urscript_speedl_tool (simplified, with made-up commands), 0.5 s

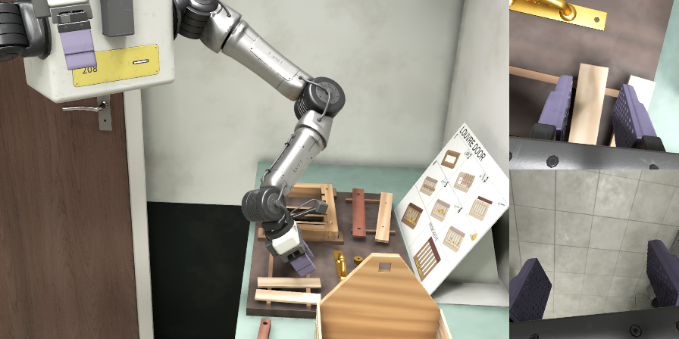R -244 209 878, 13 99 -7, 28 -10 -96, 94. L 129 750 1202, 56 83 1, 2 0 -100, 41. Base. Camera 840, 1 40 92, 100 -2 0

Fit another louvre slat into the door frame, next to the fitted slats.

right: speedl(in_tool([0.000, 0.000, 0.000, 0.00, 0.00, 0.00]), a=5)
right: rq_move(0)
left: speedl(in_tool([-0.037, -0.001, 0.056, 0.00, 0.00, 0.00]), a=5)
left: rq_move(143)
set_base([0.000, 0.000, 0.000])
